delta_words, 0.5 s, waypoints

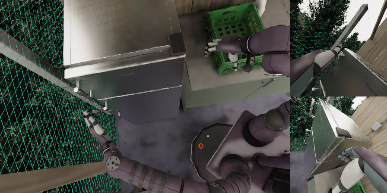R 215 733 365, 0 100 0, -79 0 61, 114, tips 15 -24 137, 21 109 141, 4 109 141, -13 110 136, -28 111 118. L -292 764 179, 14 24 96, 98 12 -17, 0, tips 72 -109 89, 22 -80 119, 5 -84 127, -13 -78 121, -31 -68 103. Camera 2145, -14 95 29, 99 15 0

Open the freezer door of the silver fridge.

R right 0 L left 139 down 38 away 81 tipaway 28 ccw 12 tipright 8t500500500i500500500m500500500r500500500
